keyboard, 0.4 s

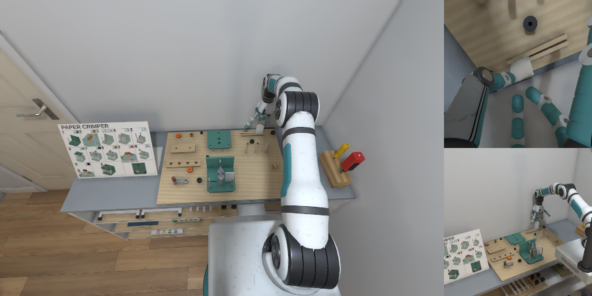R 235 768 758, 0 100 0, -23 0 97, 23, tips 0 -20 146, 112 -36 130, 11 16 146, -12 15 146, -113 -36 129. Base. Camera 905, 0 81 59, 100 0 0

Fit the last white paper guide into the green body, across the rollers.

> f20
